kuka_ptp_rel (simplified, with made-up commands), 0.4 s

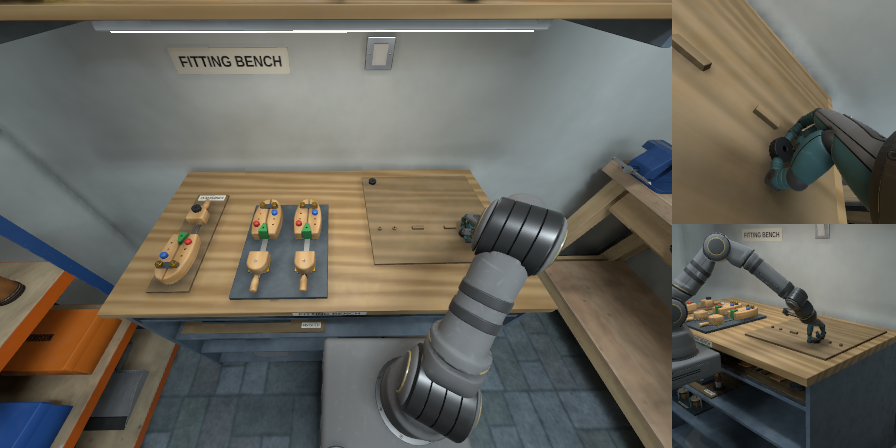R joints 26 34 -16 98 64 30 -82, 498 -269 10, 0 0 -100, 99 -12 0, 14, tips 14 20 91, 14 56 92, 5 37 57. Torso joints 475. Base. Head 0 49. Camera 17 158 623, 65 0 -76, 0 -100 0

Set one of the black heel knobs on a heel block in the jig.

PTP_REL {A1 -1.67, A2 -3.78, A3 -1.33, A4 1.09, A5 -3.82, A6 2.81, A7 2.16}
GRIP(0.0)
SET_middle({middle_x 0.0, middle_y 0.1, middle_z -3.0})
